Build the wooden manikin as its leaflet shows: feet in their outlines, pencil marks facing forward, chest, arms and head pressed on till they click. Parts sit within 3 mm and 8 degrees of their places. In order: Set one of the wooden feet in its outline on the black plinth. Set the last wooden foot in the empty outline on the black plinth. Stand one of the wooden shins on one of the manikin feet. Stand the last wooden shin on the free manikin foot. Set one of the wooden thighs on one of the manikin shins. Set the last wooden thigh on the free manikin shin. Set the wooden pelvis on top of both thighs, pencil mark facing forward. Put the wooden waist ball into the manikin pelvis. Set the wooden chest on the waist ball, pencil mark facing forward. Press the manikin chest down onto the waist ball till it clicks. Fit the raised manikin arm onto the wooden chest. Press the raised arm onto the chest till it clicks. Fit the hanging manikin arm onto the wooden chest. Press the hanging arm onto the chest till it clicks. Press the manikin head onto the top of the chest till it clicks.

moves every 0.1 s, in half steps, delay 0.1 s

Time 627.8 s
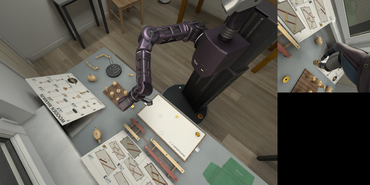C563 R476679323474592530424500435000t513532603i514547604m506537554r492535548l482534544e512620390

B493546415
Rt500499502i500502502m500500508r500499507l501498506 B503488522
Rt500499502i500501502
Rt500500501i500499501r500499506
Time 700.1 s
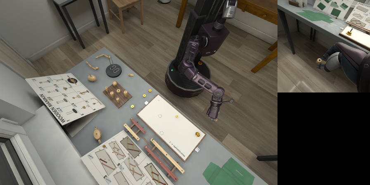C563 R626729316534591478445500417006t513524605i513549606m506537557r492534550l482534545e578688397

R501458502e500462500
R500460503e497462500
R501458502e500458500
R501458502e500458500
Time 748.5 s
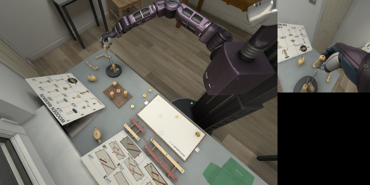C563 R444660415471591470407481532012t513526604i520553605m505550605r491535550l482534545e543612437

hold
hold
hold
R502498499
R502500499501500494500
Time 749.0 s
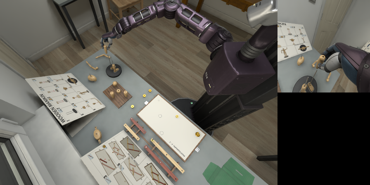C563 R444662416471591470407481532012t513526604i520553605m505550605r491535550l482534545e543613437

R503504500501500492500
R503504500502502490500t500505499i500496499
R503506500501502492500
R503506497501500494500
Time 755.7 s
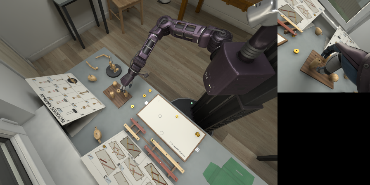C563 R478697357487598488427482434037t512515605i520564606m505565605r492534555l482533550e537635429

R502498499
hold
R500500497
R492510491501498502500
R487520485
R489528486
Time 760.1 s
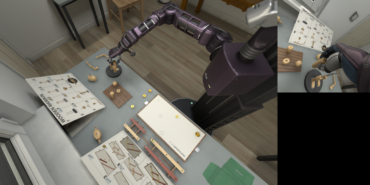C563 R459668392484599496404483478018t513523604i520552605m505556605r492535548l481535543e543622437

R476458553501522502500
R478460546503520500500
R482466541502516499500
R483468537500516500500
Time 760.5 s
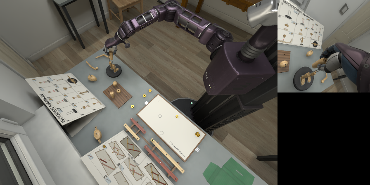C563 R453659404483599499402483493018t513523604i520552605m505556605r492535548l481535543e543617437

R489490527501512502500
R493510516501508502500
R498516507
hold
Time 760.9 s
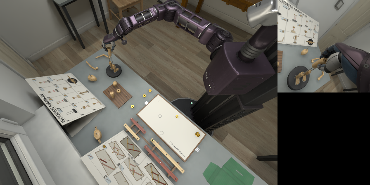C563 R451659408483599500401483499018t513523604i520552605m505556605r492535548l481535543e543617437

hold
hold
R502498496502500499500
R501500494505500496500
R501502492508502491500
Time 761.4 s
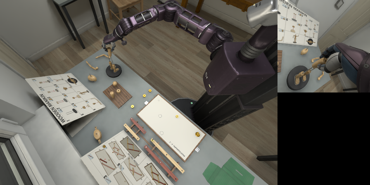C563 R451660408483599500401483499018t513523604i520552605m505556605r492535548l481535543e543618437

R501504492508502488500i499498500m500495498
R501504492508500488500
R501506494506500492500
R502506496
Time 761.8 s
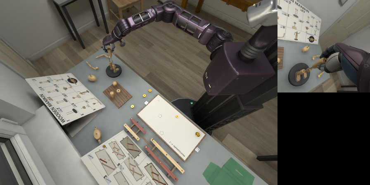C563 R451661407490599505400490499018t513523604i520553605m505556605r492535548l481535543e540617434

R502508499
R503508500
R503508500
R503506497
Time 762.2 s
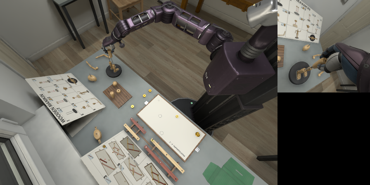C563 R451663407492599507400492499018t513523604i520553605m505556605r492535548l481535543e539617433

hold
hold
hold
R502516499
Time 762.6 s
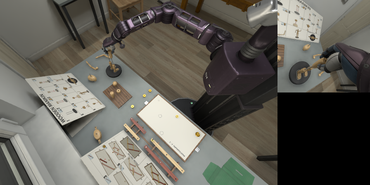C563 R451663407491599507400492499018t513523604i520553605m505556605r492535548l481535543e539618433

R502536499
R502554499
R502558499498500501500
R502556499e499522498
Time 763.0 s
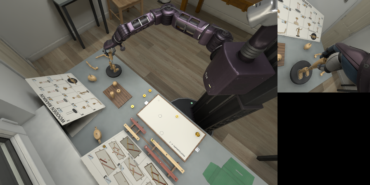C563 R451671407492599507400492499018t513523604i520553605m505556605r492535548l481535543e539622433

R503548500e497518500
R503536497e497514497
R503528497
Rt499507498
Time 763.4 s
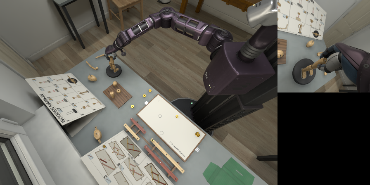C563 R451680407491599506400491499018t513523604i520553605m505556605r492535548l481535543e538624433

R502504499
hold
hold
Rt500504499i500499499m500498499
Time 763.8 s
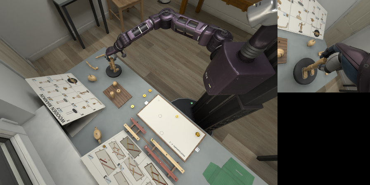C563 R451682407491599506400491499018t512523604i520552605m505556605r492535548l481535543e538625432

Rt501500500i500501500m500499500
Rt500498500i500502500m500502500
Rt500496500i500504500m500504500
Rt500492500i500511500m500509500r500500502l500500501
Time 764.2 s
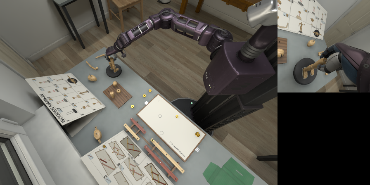C563 R451682407491599506400491499020t513522604i520553605m505557605r492535548l481535543e538625432

Rm500507500l501498502
Rt500496500m500504500r500497503l501498503
Ri500502500r500498503l500499502
Rr500499503l500499502
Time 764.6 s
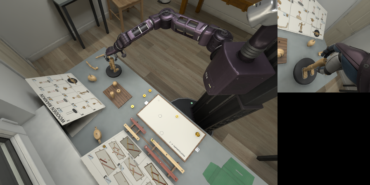C563 R451682407491599506400491499036t512515604i520564605m505565605r492535550l482533545e538625432

Rr500500502
R503488497500498500500r500500502l500500501
R505468496l501500501
R505464478498492501500l501500501
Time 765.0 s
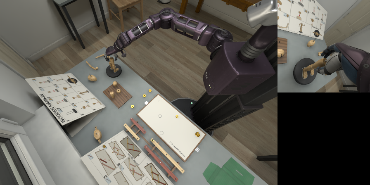C563 R451680407491599506400491499037t512515604i520564605m505565605r492533554l482532548e539624433

R504482448497480503500r500500501l500500501
R501512422497468503500l500500501
R501530409495462504500r500501501l500500501
R500538405495460504500l500500501e478522469
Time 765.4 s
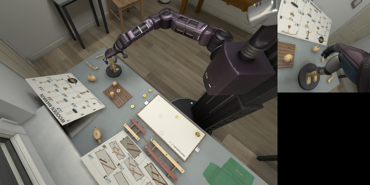C563 R451680394489599502402489481037t512515604i520564605m505565605r492533555l482532549e537626430

R500542405495460504500e479522465
R500540405495462504500e473528457
R500540405495460504500e476532455
R501540406495460504500e475536451
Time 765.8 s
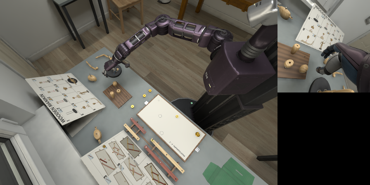C563 R451687378487599496410487459037t512515604i520564605m505565605r492534555l482532549e533629424

R499538408494462505500
R500536418495466504500
R500530433497472503500
R502520455497480503500
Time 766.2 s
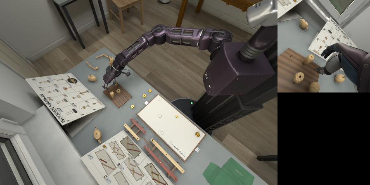C563 R450695359487599489425483436037t512515604i520564605m505565605r492534555l482532550e528639412

R502508477
R502500493
R502498499
hold
R503500497
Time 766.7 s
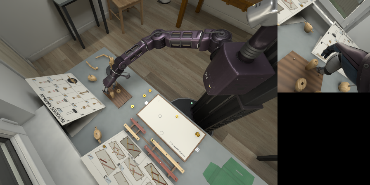C563 R450697356487598488428482434037t512515604i520564605m505565605r492534555l482532550e528641410

R510508490
R515518483502500499500
R513526484
R506528492
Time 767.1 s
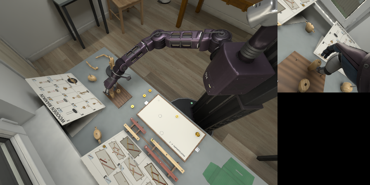C563 R452700354487598488427483433037t512515604i520564605m505565605r492534555l482532550e528642409

R503528497
R502524499
R503514497
hold
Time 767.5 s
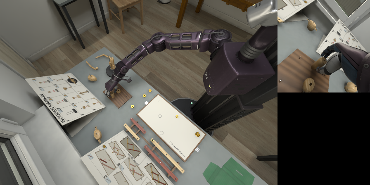C563 R452705354487598488427483433037t512515604i520564605m505565605r492534555l482532550e528646407

hold
hold
R500498500t500505500i500495500m500495500
hold
Ri500495500m500495500
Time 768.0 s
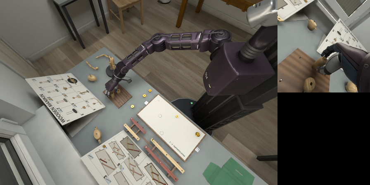C563 R452705354487598488427483433030t512518604i520561605m505561605r492534555l482532550e528646407

Rt500504500i500495500m500495500
Ri500495500m500495500
Rt500504500i500495500m500495500
Rt500499500i500495500m500495500
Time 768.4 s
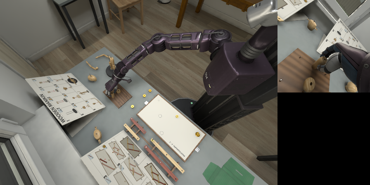C563 R452705354487598488427483433023t512520604i520556605m505556605r492534555l482532550e528646407

Rt500502500i500499500m500499500
Rt501507499i500498499m500498499r500500499l500501499
Rt501510498r500500497l501500498
Rt501510498i499496499m500496499l501500498
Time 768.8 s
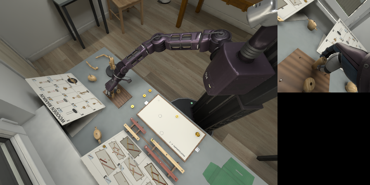C563 R452705354487598488427483433021t513521605i520555605m505555605r492534554l482533549e528646407

Ri499495499m500495498l501500498
Rr500500498l500500498
Rr500500498l500500498
hold
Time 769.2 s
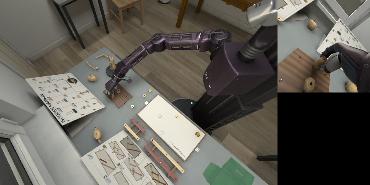C563 R452705354487598488427483433020t513522605i520554605m506555605r492534552l482533546e528646407

Rr499500498l500501499
hold
R502494499
R502478499r500501498l500501499
R501456502501502502500e498466517
R501432514500508500500e498444530
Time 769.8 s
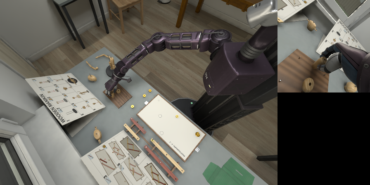C563 R452703354487598488427483434020t513521605i520554605m506555605r491535549l482534544e528645408

R498412530500516500500
R497400544500524500500
R495396551500530500500
R494400562500532500500
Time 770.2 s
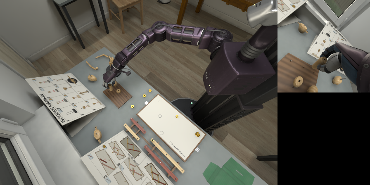C563 R451683362485598490418482445020t513521605i520554605m506555605r492535548l482534544e529629417

R491408574502534499500
R491430590502534499500
R488450603500534500500e526470541
R487470611500532500500e526480538
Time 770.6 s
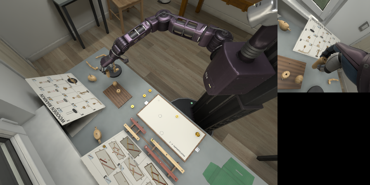C563 R449668380484598494408483466020t513521605i520554605m506555605r492535548l482534544e534621426

R487480611500530500500e525486534
R488480603502528499500
R491474590502526499500
R493468570500522500500
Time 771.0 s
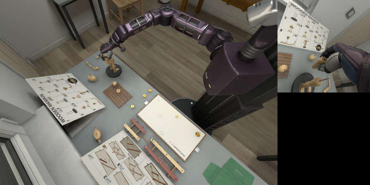C563 R446664400484599497403483484020t513521605i520554605m506555605r492535548l482534544e538619431

R494466562500520500500
R495464553500516500500
R495466548501514502500
R497488534501512502500
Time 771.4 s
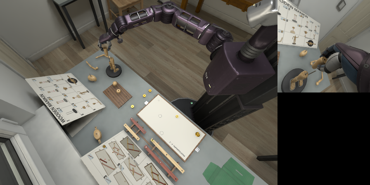C563 R445659411483599498402483495020t513521605i520554605m506555605r492535548l482534544e539617433

R498510520
R501516507502504499500
R501506502
hold
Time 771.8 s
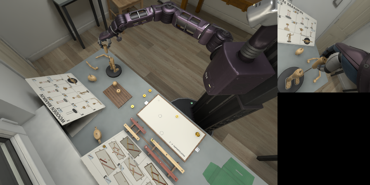C563 R444660415483599500401483499020t513521605i520554605m506555605r492535548l482534544e539617433

hold
R503500497499500498500
R502504496497500497500
R502508496496500495500
R502510496496500495500
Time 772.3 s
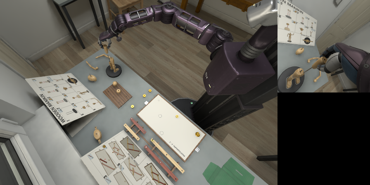C563 R444660415484599499401484500020t513521605i520554605m506555605r492535548l482534544e539618433

R503510497
R502508499
R502508499
R502508499
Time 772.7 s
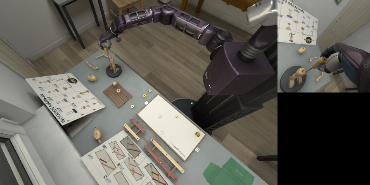C563 R444662415487599497401487500020t513521605i520554605m506555605r492535548l482534544e538619432

R503506497
R502504499
hold
hold
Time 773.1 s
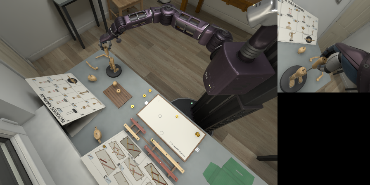C563 R444664415487599497401487500020t513521605i520554605m506555605r492535548l482534544e538619432

R503498497
hold
hold
R502514499
R502534499
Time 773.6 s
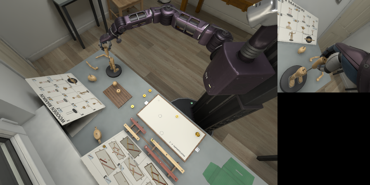C563 R444665415486599497401486500020t513521605i520554605m506555605r492535548l482534544e538620432

R502552499e497518497
R502556499
R503554497
R503550497
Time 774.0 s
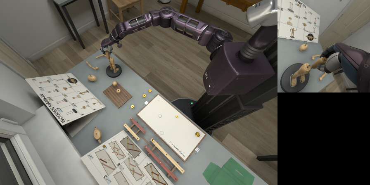C563 R444674415487599497401487500019t513522605i520554605m506555605r492535548l482534544e538623432

R503538497t500506499i500498500m499498500
R502526499r500500501l500500501
R503512500i500498499
R502504499m500496499
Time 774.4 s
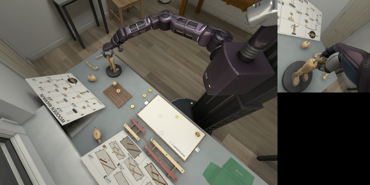C563 R444682415487599497401487500020t513522605i520554606m505555606r492535549l482534545e537627431

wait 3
Rt500503500i500499500m500498500
Rt500501500i500500501m499500500
R502498499t500498500i500502500m500502500
Rt500496500i500504500m500504500
Rt500490499i500511499m500511499r500500501l500500501
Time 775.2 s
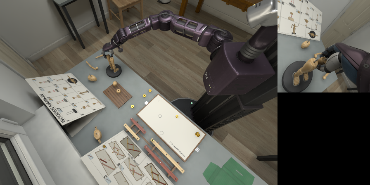C563 R444682415487599497401487500023t513520605i520555606m505556606r492535549l482534545e537627431

Rt500485499i500517499m500516499r500499503l500499503
Rt500488500i500513500r500498503
Rt500494500r500498503l501499503
Ri499502500r500500502l501499502
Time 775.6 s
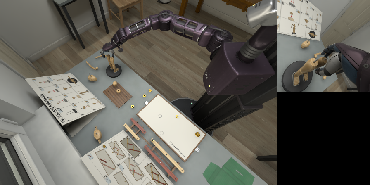C563 R444682415487599497401487500050t513508604i521570605m505571605r492534552l482533547e537627431

Rr500500502l500500501
Rl500500501
Rr500500501l500500501
R504490499r500501501
R507474499
R507454499
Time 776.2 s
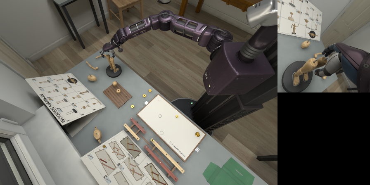C563 R444681415487599497401487500053t513506604i520572605m505573605r492533555l482533550e538627432

R507440499
R506434498
R503428497e505462503
R503430497
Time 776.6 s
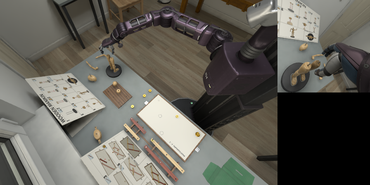C563 R445670415486599497401486500053t513506604i520572605m505573605r492534555l482533550e539621433

R503442497
R503462497
R502480499
hold
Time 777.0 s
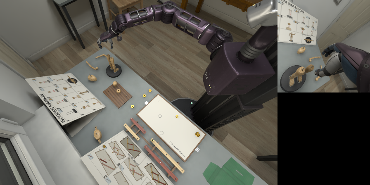C563 R445660415486599497401486500053t513506604i520572605m505573605r492534555l482533550e540617433

hold
hold
B501499501
B502494504
B505487508
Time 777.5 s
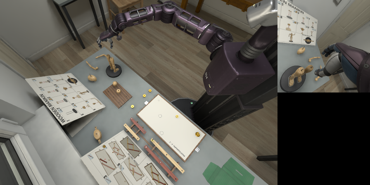C563 R445659415486599497401486500053t513506604i520572605m505573605r492534555l482533550e539617433

B508479513
B511473517
B513466521
B516461525
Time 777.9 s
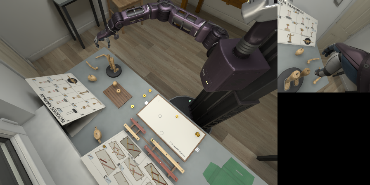C563 R440659417486599497401486496053t513506604i520572605m505573605r492534555l482533550e533617438

B518455529
B520451532
B522446535
B524442537
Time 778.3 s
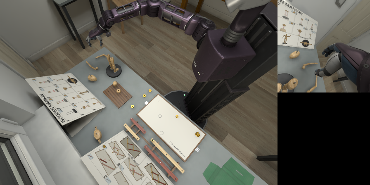C563 R426659420487599496402486488053t513506604i520572605m505573605r492534555l482533550e518617449

B525440538
B525439539
B526437540
B526437541
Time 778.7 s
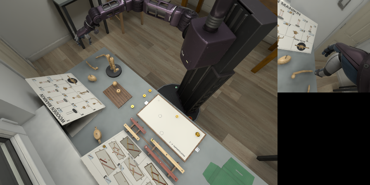C563 R405660423488599494404486476053t513506604i520572605m505573605r492534555l482533550e489617464

B527436541
B526439539
B525440538
B524443537
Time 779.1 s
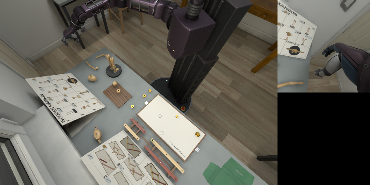C563 R387660423488599493407486466053t513506604i520572605m505573605r492534555l482533550e469617472

B522446535
B520450532
B518455529
B516460526
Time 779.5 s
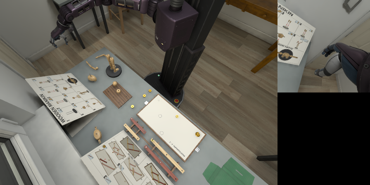C563 R367660421489599492411487456053t513506604i520572605m505573605r492534555l482533550e442617479

B514466521
B511473517
B508479513
B505486509
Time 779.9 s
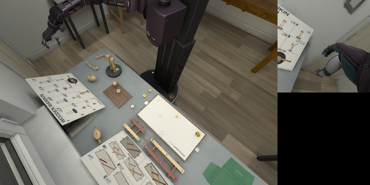C563 R358660419490599491414487451053t513506604i520572605m505573605r492534555l482533550e431617481

B503493505
hold
hold
hold
